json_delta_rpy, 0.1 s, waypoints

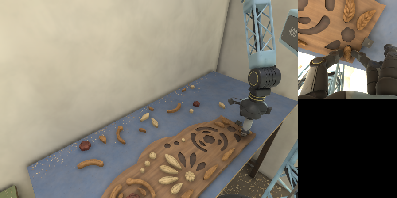R 112 -269 48, -1 -1 -100, -33 -94 1, 21, tips 0 -24 176, 30 111 167, 0 20 178, -30 113 166. Base. Camera 404 424 661, 19 -80 -56, -98 -21 -4

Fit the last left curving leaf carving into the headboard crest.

{"arm": {"position": {"x": 0.0, "y": -0.2, "z": 0.2}, "rotation": {"roll": -0.1, "pitch": 0.0, "yaw": 0.0}, "grip": 0.16, "thumb": {"thumb_x": 0.0, "thumb_y": -1.0, "thumb_z": 0.0}, "index": {"index_x": 0.0, "index_y": -0.4, "index_z": 0.2}, "middle": {"middle_x": 0.0, "middle_y": 2.0, "middle_z": 0.4}, "ring": {"ring_x": 0.0, "ring_y": 0.5, "ring_z": -0.3}}, "base": {"forward": 0.1, "left": 0.0, "turn_left": 0.1}}
